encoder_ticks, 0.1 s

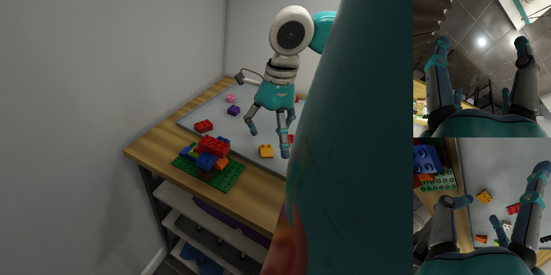R joints -28 50 7 125 49 -92 156, 198 -467 83, -1 0 -100, -78 -63 0, 45, tips 0 -29 123, 93 0 111, 0 30 123, -96 0 108. L joints -55 49 40 137 -113 93 -88, 99 518 185, 0 0 -100, 0 -100 0, 126, tips 0 73 123, 73 0 123, 0 -73 123, -73 0 123. Torso joints 591. Base. Head -58 40. Camera 120 -72 375, 41 -65 -64, -85 -53 0
1733,2619,2123,3471,2610,1007,3821,45,0,-29,123,93,0,111,0,30,123,-96,0,108,1426,2610,2503,3610,760,3110,1052,126,0,73,123,73,0,123,0,-73,123,-73,0,123,591,0,0,2048,1389,2503

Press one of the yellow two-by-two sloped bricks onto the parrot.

1714,2601,2136,3449,2598,1025,3834,46,0,-30,123,96,0,108,0,30,123,-96,0,108,1426,2610,2503,3610,760,3110,1052,126,0,73,123,73,0,123,0,-73,123,-73,0,123,591,0,0,2048,1389,2502
